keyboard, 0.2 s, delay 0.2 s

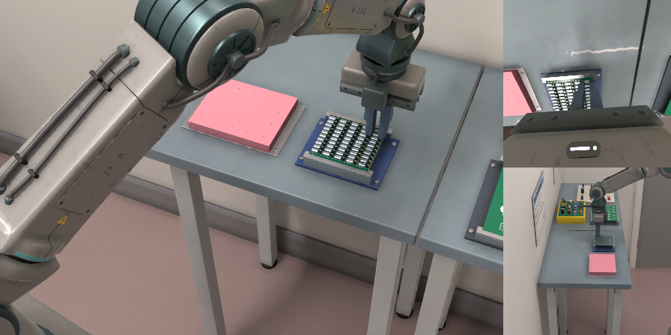R 147 805 768, 0 100 0, 91 0 -43, 9. Camera 1651, -4 76 65, 100 5 0

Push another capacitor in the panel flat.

> a2 f5 s3
